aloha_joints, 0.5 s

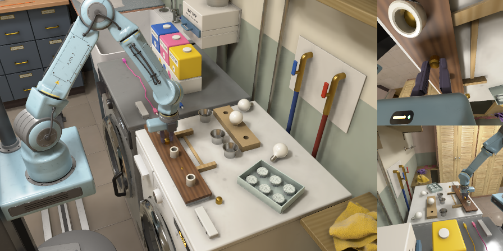R joints -20 36 -38 122 28 41 41, 477 -63 53, -1 0 -100, 99 -11 -1, 20. Torso joints 522. Base. Camera 134 -1005 883, 32 72 -61, 91 -41 0
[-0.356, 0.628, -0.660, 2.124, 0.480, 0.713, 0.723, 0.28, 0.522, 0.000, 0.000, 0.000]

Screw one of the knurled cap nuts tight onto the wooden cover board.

[-0.542, 0.758, -0.967, 2.147, 0.714, 0.886, 1.506, 0.16, 0.522, 0.000, 0.000, 0.000]
